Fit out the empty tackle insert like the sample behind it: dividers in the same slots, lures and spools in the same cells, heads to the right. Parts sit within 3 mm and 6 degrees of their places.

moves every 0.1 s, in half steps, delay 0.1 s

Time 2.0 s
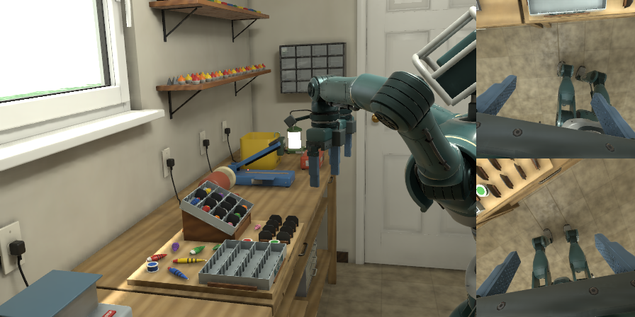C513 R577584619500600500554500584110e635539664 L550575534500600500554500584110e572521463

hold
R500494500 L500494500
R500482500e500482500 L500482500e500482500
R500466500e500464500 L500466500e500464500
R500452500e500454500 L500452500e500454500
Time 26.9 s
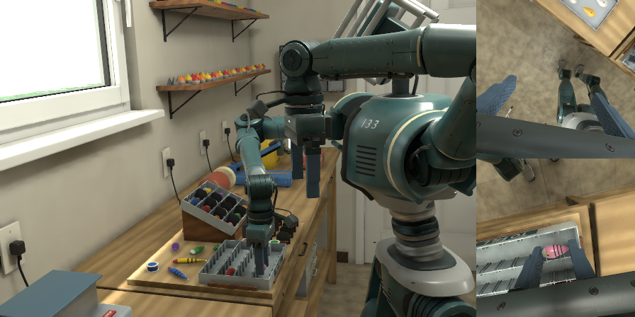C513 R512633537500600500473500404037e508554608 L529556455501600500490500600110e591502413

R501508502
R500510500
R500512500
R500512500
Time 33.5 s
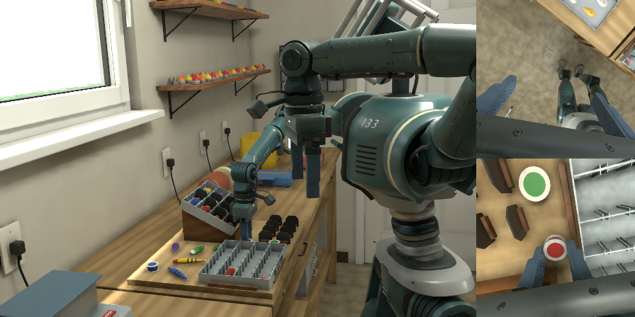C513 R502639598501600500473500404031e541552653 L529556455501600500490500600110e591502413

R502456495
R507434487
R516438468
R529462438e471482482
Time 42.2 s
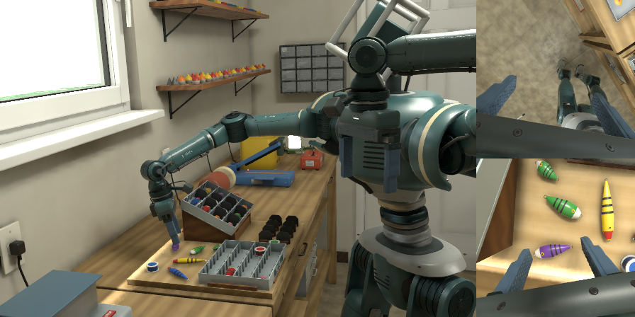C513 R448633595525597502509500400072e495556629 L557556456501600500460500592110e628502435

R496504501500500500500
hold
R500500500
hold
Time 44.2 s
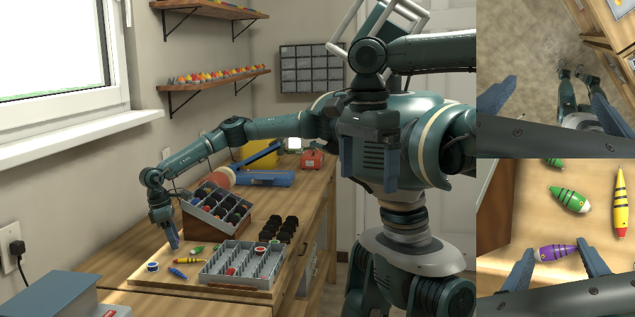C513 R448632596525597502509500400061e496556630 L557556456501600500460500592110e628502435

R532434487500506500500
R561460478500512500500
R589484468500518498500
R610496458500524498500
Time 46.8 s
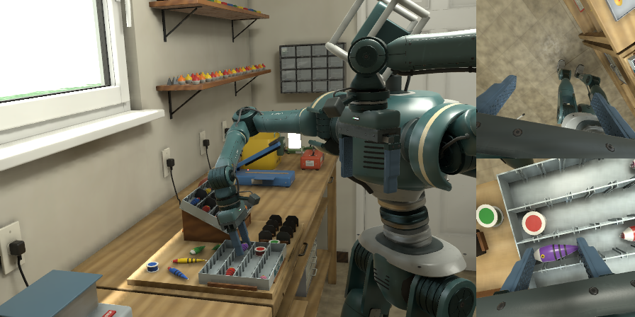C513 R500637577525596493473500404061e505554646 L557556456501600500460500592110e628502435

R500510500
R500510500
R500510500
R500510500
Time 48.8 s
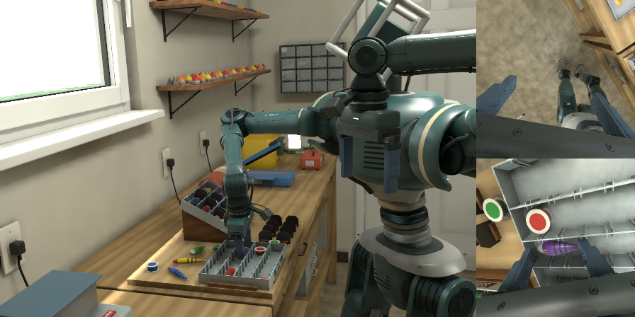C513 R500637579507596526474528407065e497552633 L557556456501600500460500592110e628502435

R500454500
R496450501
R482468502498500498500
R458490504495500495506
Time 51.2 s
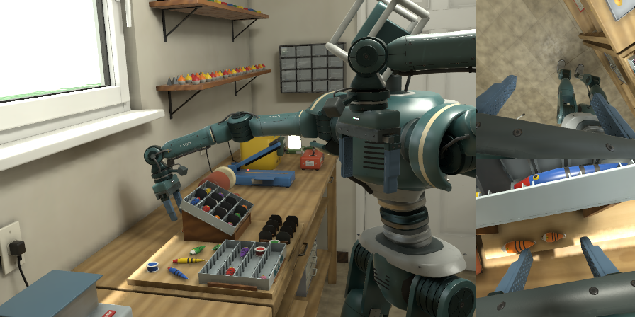C513 R448629639531595493478500402071e504557644 L557556456501600500460500592110e628502435

R524526560
R513518532
R504508511
R501502504
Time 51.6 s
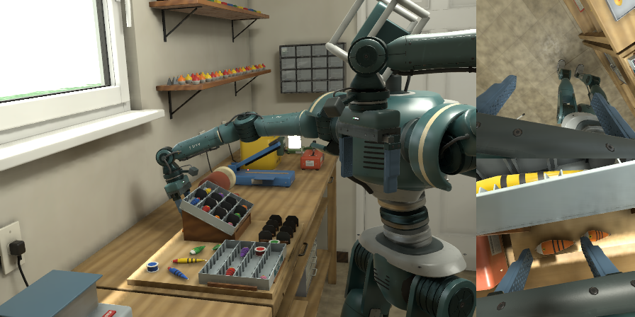C513 R453634651531595493478500402071e507558647 L557556456501600500460500592110e628502435

hold
hold
R504510497
R505520497
R504528499
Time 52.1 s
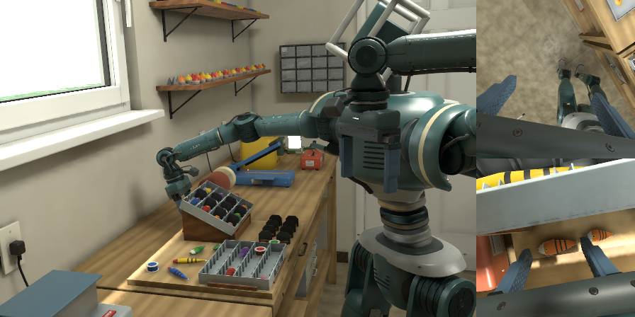C513 R454636651532595493478500402071e507559647 L557556456501600500460500592110e628502435

R502530500
R500522498
R500512498
R500504500
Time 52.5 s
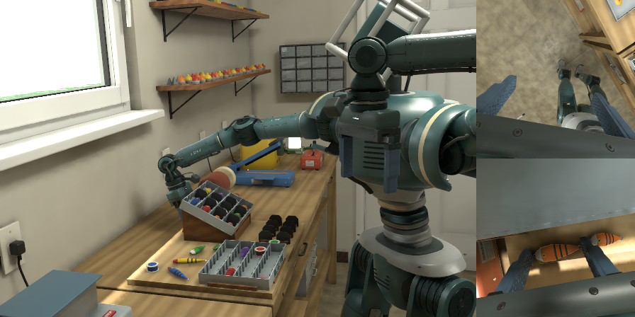C513 R454641651531595493478500402071e506561646 L557556456501600500460500592110e628502435

R500502500500500500460
R500500500500500500460
R500500500500500500460
R500500502500500500460
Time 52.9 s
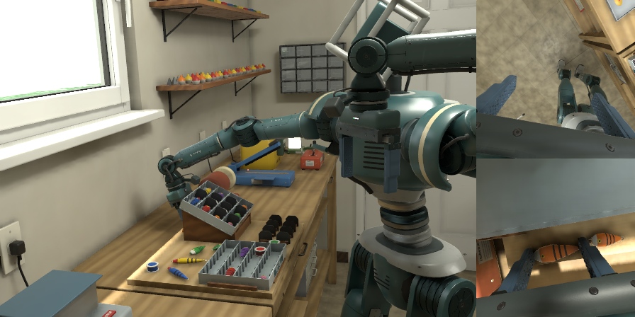C513 R454641651531595493478500402062e506562646 L557556456501600500460500592110e628502435

R498498500500500500490
R494484501500500500490
R490468502500500500490
R488448502
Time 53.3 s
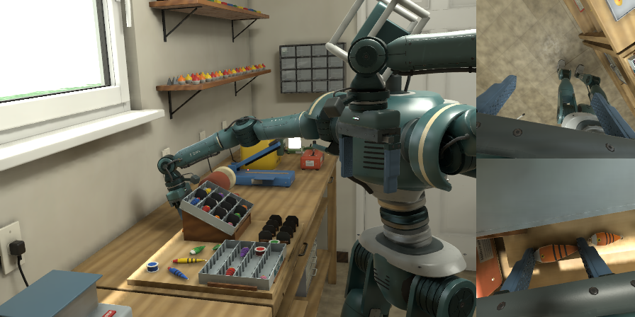C513 R453639651531595493478500402061e506560645 L557556456501600500460500592110e628502435

R487436496
R482452471
R478480439
R469496408e474494460
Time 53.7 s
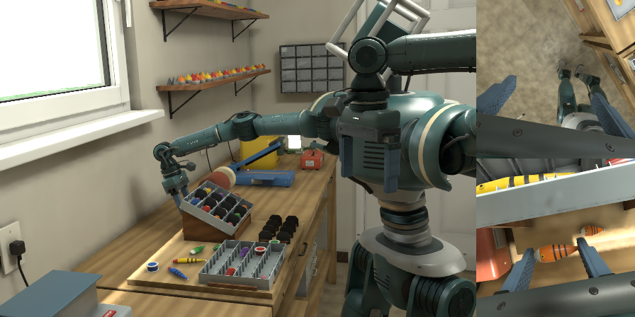C513 R450628647531595493478500403061e504557644 L557556456501600500460500592110e628502435

R463500389e464496444
R463500379
R465500374
R467500376
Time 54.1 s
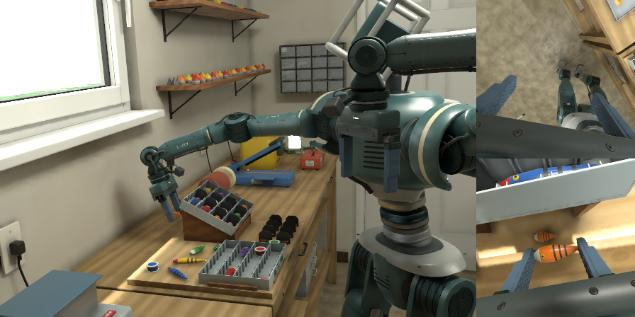C513 R442628623532595493478501402061e496557630 L557556456501600500460500592110e628502435

R469498378
R478490382
R492482389
R518484425
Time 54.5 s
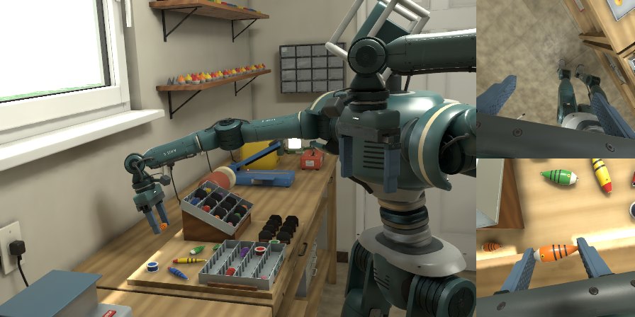C513 R437627597531595493478501402061e491558614 L557556456501600500460500592110e628502435

R544490456498502500500
R558494474
R571494476
R593496475
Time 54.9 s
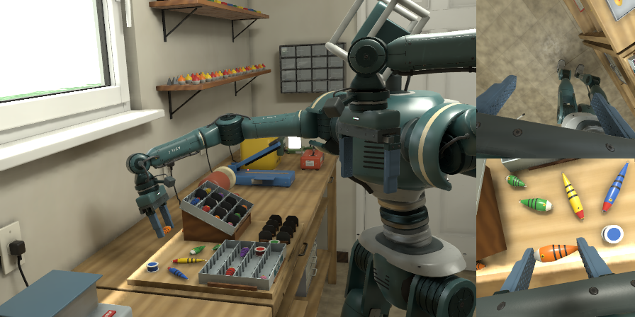C513 R446625586531595493477500403061e494554626 L557556456501600500460500592110e628502435

R614500477500502498500
R624500477e536486570
R628498476500502498500e535484560
R629500474500502498500
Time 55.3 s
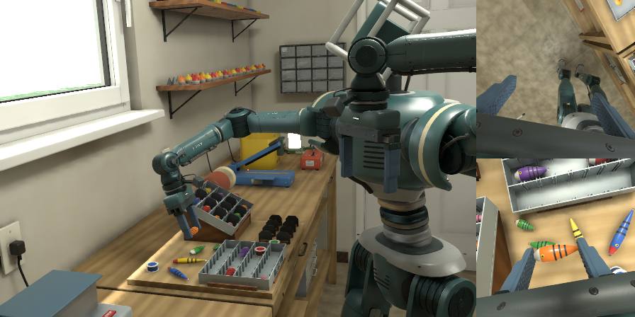C513 R471624581531595492476500403061e502551641 L557556456501600500460500592110e628502435

R629500474500502498500
R629500474
R631500474500502498500
R626504475
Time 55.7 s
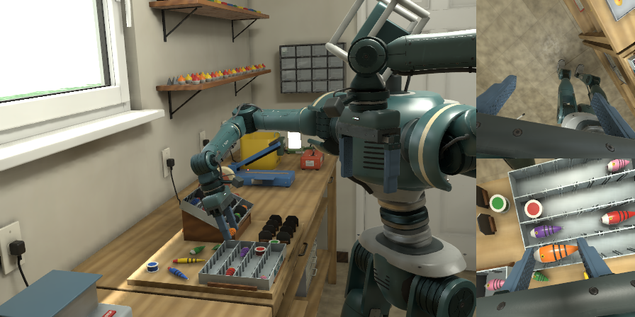C513 R499624575531595492475500403061e506551648 L557556456501600500460500592110e628502435

R614514477500502500500
R588530482
R557538489e489510488
R525532495
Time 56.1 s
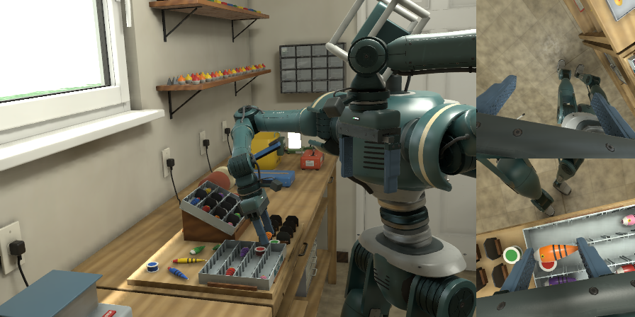C513 R522629571531595491474500404061e506554646 L557556456501600500460500592110e628502435

R506520499
hold
hold
R498500500
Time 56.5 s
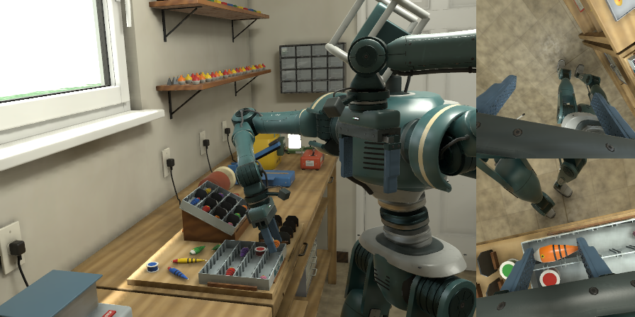C513 R522632570531595491474500404061e505555646 L557556456501600500460500592110e628502435

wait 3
R500502500
R500504500500500498500
R498506500
R498508500
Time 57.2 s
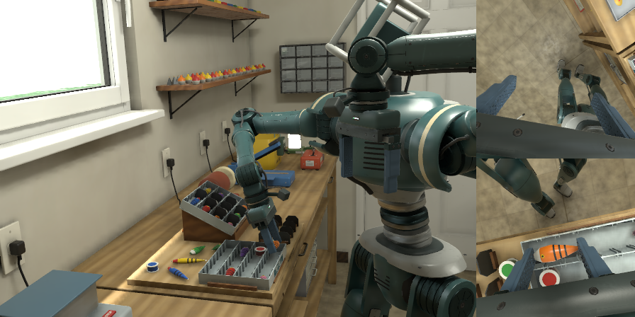C513 R522633570532594491473500404061e505555646 L557556456501600500460500592110e628502435

R500510500
R502510500
R500510500
R500510500
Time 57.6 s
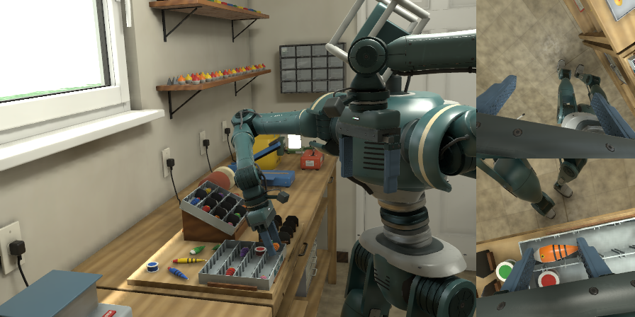C513 R522635570532594491474500404061e505556645 L557556456501600500460500592110e628502435

R500510500
R500510500
R500510500
R500510500
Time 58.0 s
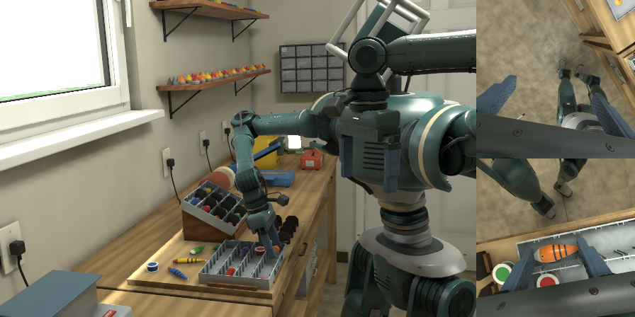C513 R522637570532594491473500404061e504557645 L557556456501600500460500592110e628502435

R500510500
R500508500
R500508500
R500510500
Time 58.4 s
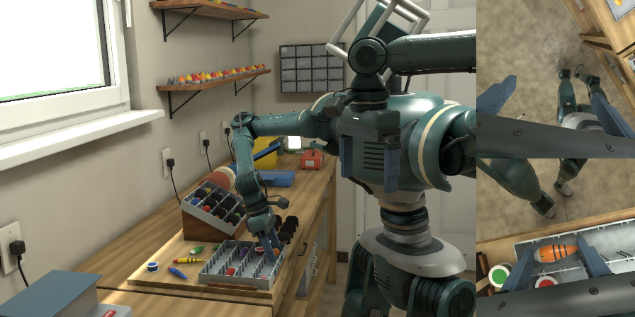C513 R522639570532594491474500404061e504558644 L557556456501600500460500592110e628502435

R500508500
hold
R500500500
hold
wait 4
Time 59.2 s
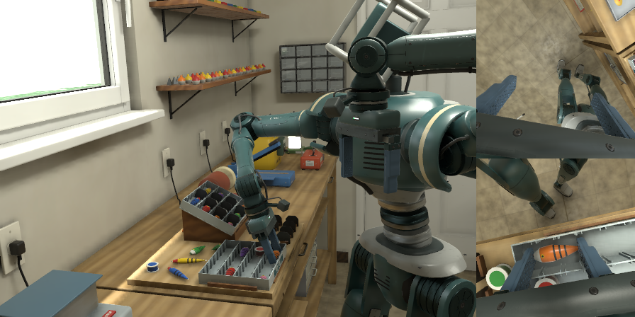C513 R522640570532594491474500404061e504558644 L557556456501600500460500592110e628502435

R500500500500500500510
R500500500500500500504
R500500500503500504500
R498496500511500514500
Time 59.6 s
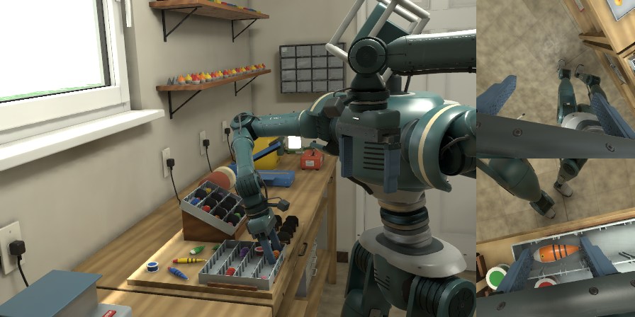C513 R522640571531595492474501404065e504558644 L557556456501600500460500592110e628502435

R500492502523500524500
R503490504532498528500
R503490504538496529500
R501490506535496522500
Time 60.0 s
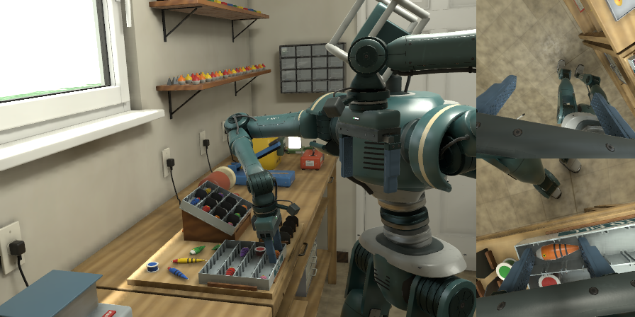C513 R523638571513598513474516405065e497557631 L557556456501600500460500592110e628502435

R502492508529496511500
R502496508517498503500
R501496504
R500484502
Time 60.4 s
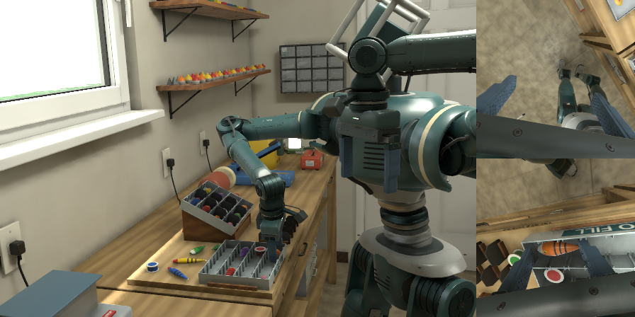C513 R523637573507596527474528408065e493557623 L557556456501600500460500592110e628502435

R502468500
R502458500e500472502
R500460500
R498476500
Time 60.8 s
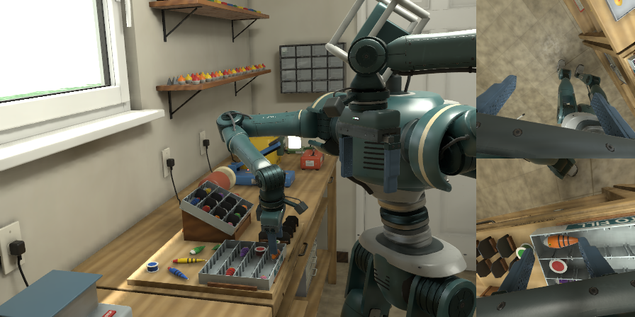C513 R523628573507596527474528407065e493552624 L557556456501600500460500592110e628502435

R490492502500500498500
R465500509497502496500
R434500515493504493483
R405500523488504492500
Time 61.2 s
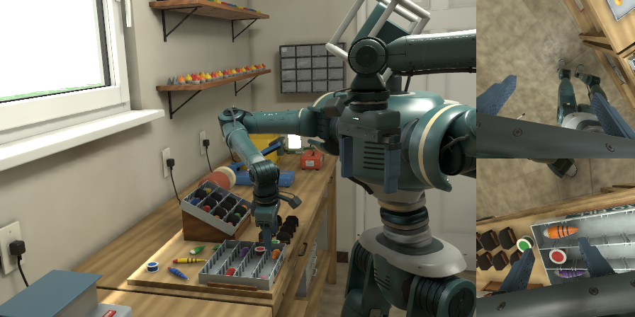C513 R515628574510596524474526407063e496551631 L557556456501600500460500592110e628502435

R385500527486504491500
R375500529484504491500
R373502528484504489500
R373502527485504489500
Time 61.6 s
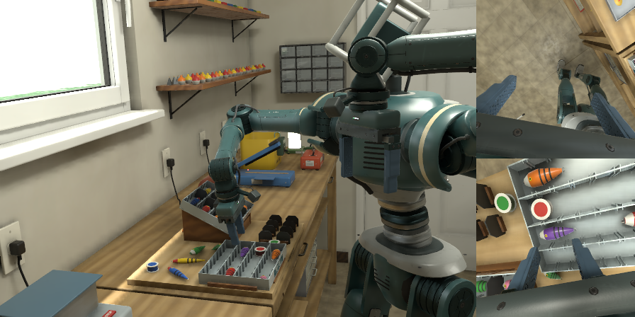C513 R489628580519597512472517406048e501551641 L557556456500600500460500592110e628502435

R373500529486504491500e492498489
R375498529486504491500
R379498526486504491500
R391500524486502493500
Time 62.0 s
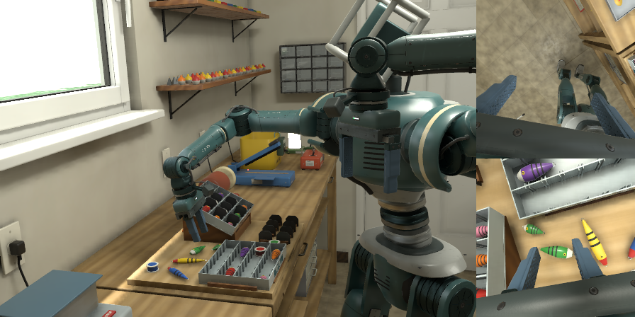C513 R462628586527596501470509405048e498552636 L557556456500600500460500592110e628502435

R402502522488502492500
R420500518491502494500
R446500515495502497500
R462500514498500498500
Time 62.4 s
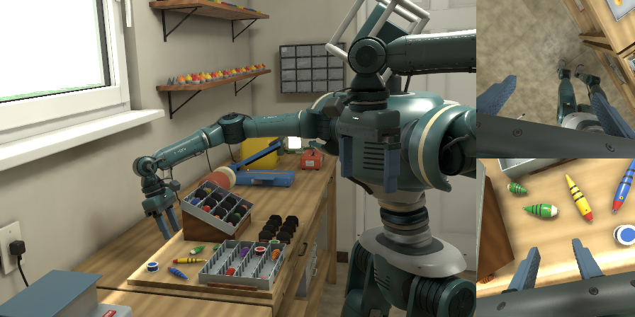C513 R444628591532595493468504405048e494556624 L557556456501600500460500592110e628502435

R468500515498500498500
R470502514497502496500
R468502515495502497500
R471500518495500497500
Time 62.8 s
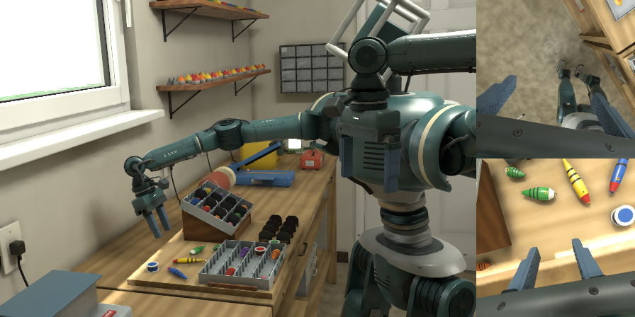C513 R437628594533594490467502405048e491560613 L557556456501600500460500592110e628502435

R490500551
R512500589498502498500
R531500616
R544502618
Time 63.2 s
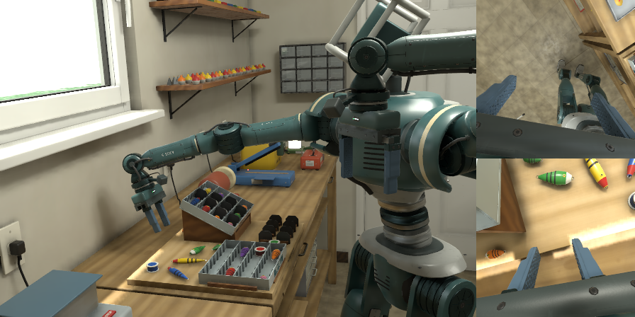C513 R439628611535593488467500406048e493560621 L557556456501600500460500592110e628502435

R549514613e542482606
R547526601
R535528573
R519522543
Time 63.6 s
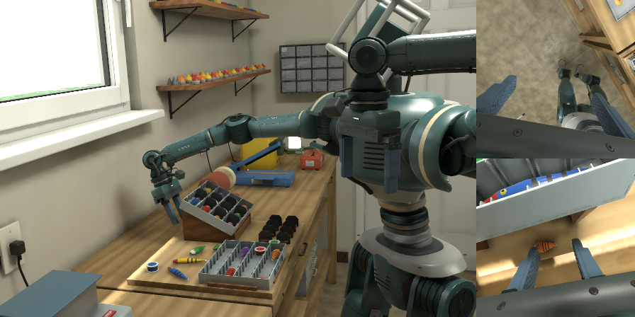C513 R449632632535593488467500406048e501558639 L557556456501600500460500592110e628502435

R507512517
hold
hold
hold
R504502497
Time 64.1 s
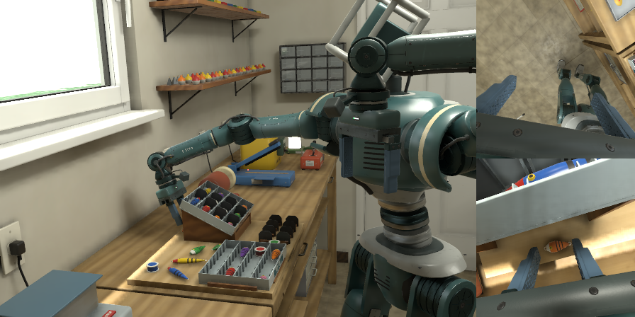C513 R450634634535593488467500406048e502559640 L557556456501600500460500592110e628502435

R505506497
R504514497
R502522500
R500526500
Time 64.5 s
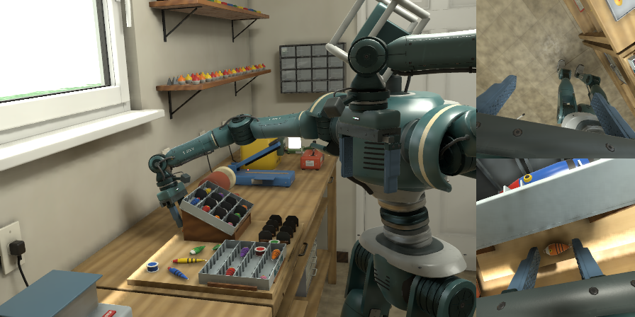C513 R451637634535593488467500406048e502560640 L557556456501600500460500592110e628502435

R500526500
R500520500
R500510500
hold
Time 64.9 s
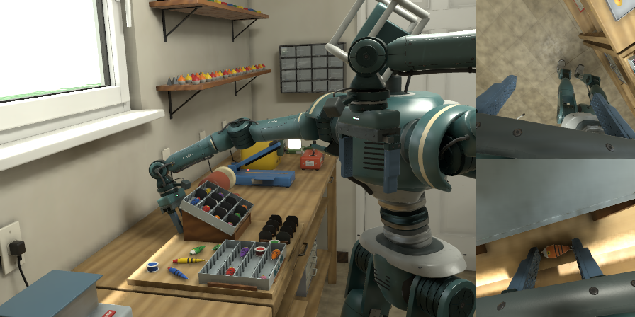C513 R451641634535593488467500406048e501562639 L557556456501600500460500592110e628502435

R500500500500498500460
R500500500500498500460
R500500500500500500460
R500500500500500500461
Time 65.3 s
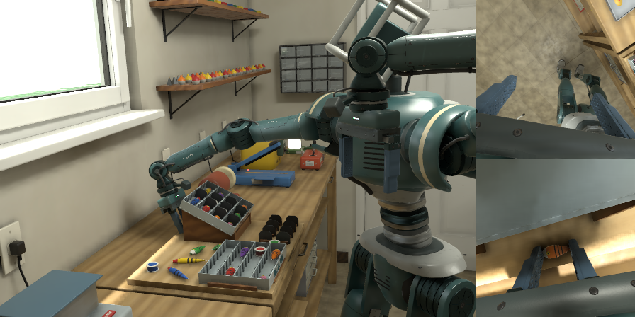C513 R451641634535593488467500405037e501562639 L557556456501600500460500592110e628502435

R500498500
R494486501
R489468498
R480448484
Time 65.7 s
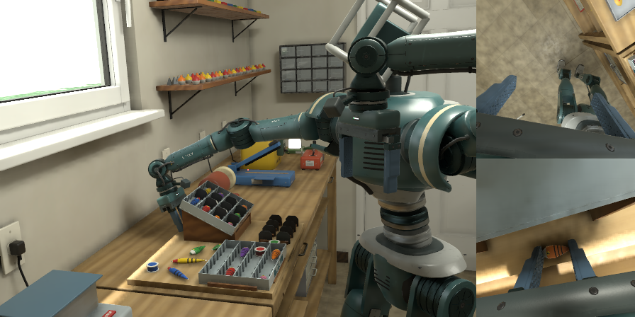C513 R449636633535593488467500405037e501561638 L557556456501600500460500592110e628502435

R470436463
R461452428
R457478396
R463494375
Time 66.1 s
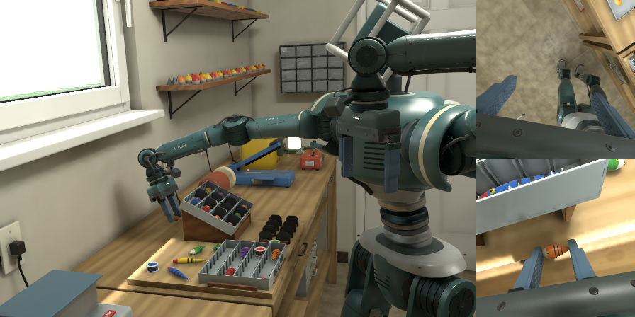C513 R442628619535593488467500405037e495559628 L557556456501600500460500592110e628502435

R480500367
R508502368
R531502369500498500500
R551500376
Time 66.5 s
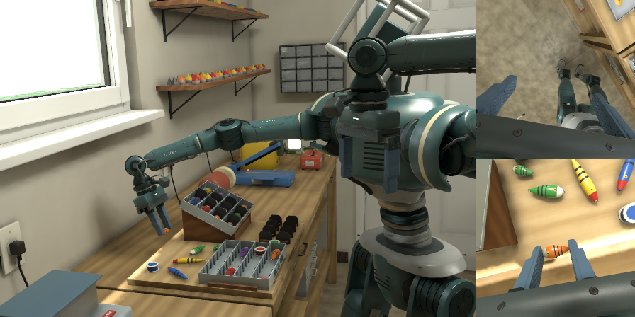C513 R443628587535593489469501405037e492558619 L557556456501600500460500592110e628502435

R575498387498498500500
R595498403
R604500418498498498500
R605500426
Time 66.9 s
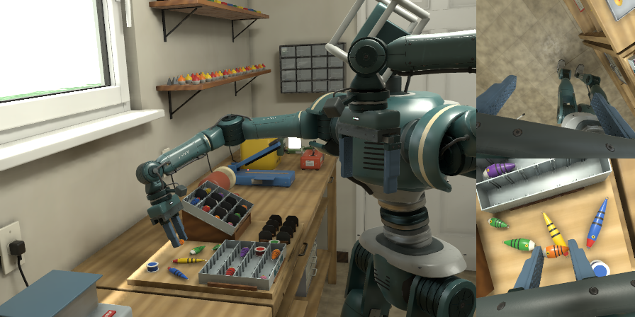C513 R461628569535593489470500405037e494556624 L557556456501600500460500592110e628502435

R604500430500498498500
R607500432500496500500
R607500432
R604500430500498498500
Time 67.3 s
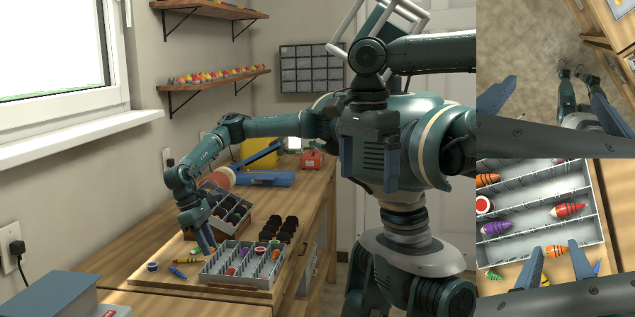C513 R484628554535593490472500404037e494555625 L557556456501600500460500592110e628502435

R597500434500498498500
R579504447
R551514467
R527522482498498498500
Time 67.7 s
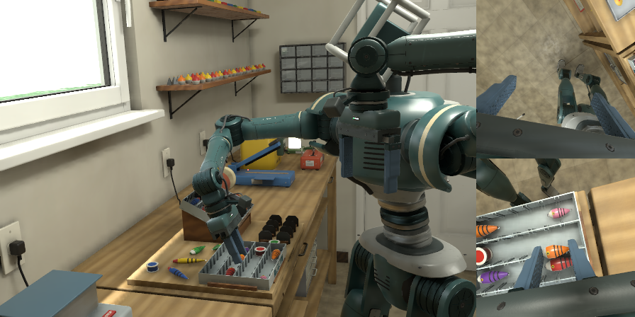C513 R501629542536593491473501404037e492557619 L557556456501600500460500592110e628502435

R507520495
R500516500500500500500
hold
hold
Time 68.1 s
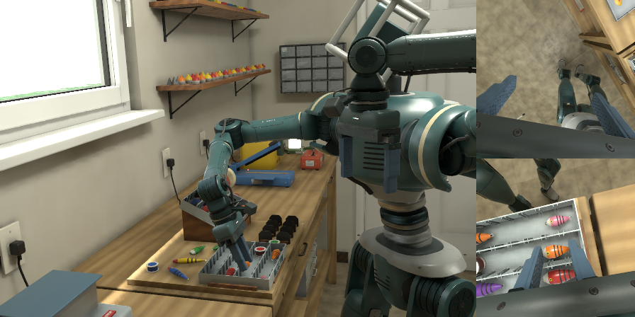C513 R502633542536593490473500404037e492559618 L557556456501600500460500592110e628502435

hold
R500500498
R500504498
R502506498
R500508500
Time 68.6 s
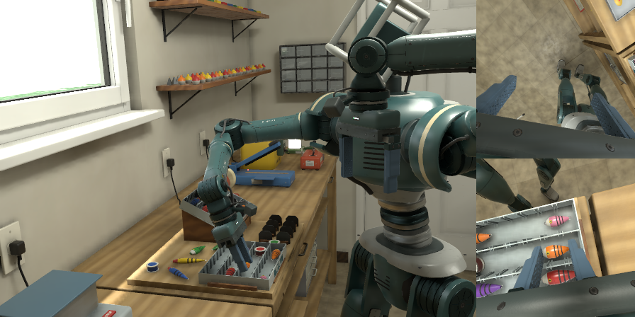C513 R502633541536593490473500404037e492559617 L557556456501600500460500592110e628502435

R500510500
R500512500
R500512500
R500510500
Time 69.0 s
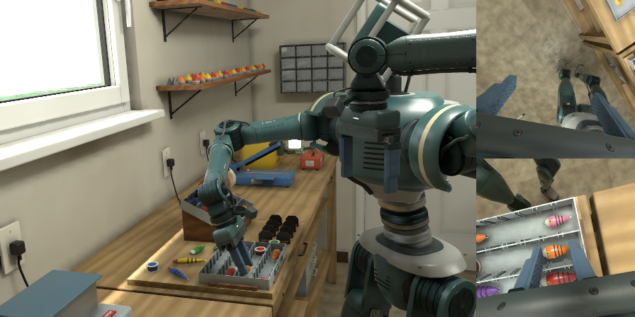C513 R502635541536593490473500404037e492560617 L557556456501600500460500592110e628502435

R500510500
R500510500
R500510500
R500510500
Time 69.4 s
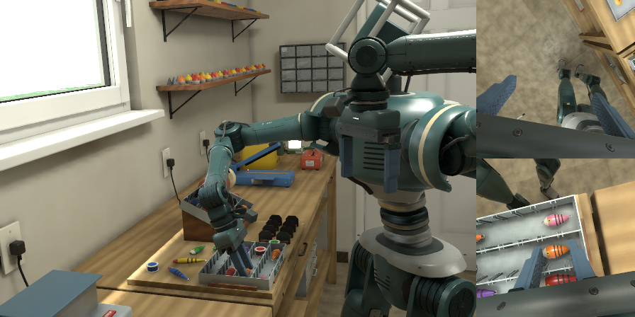C513 R502638541536593490473500404037e492561616 L557556456501600500460500592110e628502435

R500510500
R500512500
R500510500
hold
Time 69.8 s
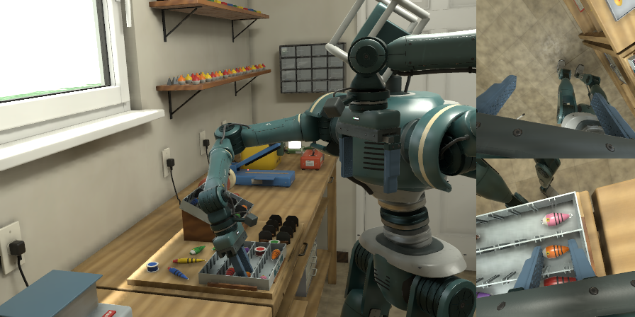C513 R502640541536593490473500404037e492562616 L557556456501600500460500592110e628502435

hold
R500500500500500500510
R500500500500500500504
hold
hold
